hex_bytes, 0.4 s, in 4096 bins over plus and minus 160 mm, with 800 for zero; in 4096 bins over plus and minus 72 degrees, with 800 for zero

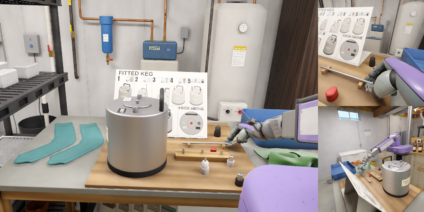R 301 456 897, -57 81 13, 1 -16 99, 2, tips 15 40 122, 24 57 122, 7 57 123, -8 29 72, -17 30 63. Base. Camera 490, 1 32 95, 100 -3 0

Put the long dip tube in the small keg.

A6F87E60E8408087CBFFF8008008008008008008008008008047EF7C77FC80A7D5800800800
